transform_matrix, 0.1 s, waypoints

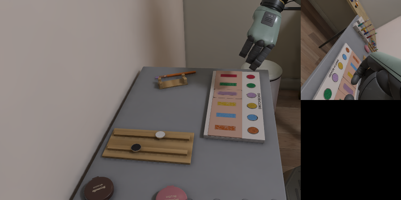R 438 -9 90, 34 -6 -94, 17 98 0, 13, tips 22 33 129, 23 80 131, 7 52 90, -13 48 79. Base. Camera 546 811 548, 21 -79 -58, -98 -19 -11
matrix: -0.925 0.174 0.338 0.438 0.165 0.985 -0.056 -0.009 -0.343 0.004 -0.939 0.090; gripper: 0.013; thumb: 0.022 0.033 0.129; index: 0.023 0.080 0.131; middle: 0.007 0.052 0.090; ring: -0.013 0.048 0.079
base: 0.000 0.000 0.000

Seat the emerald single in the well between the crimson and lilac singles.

done
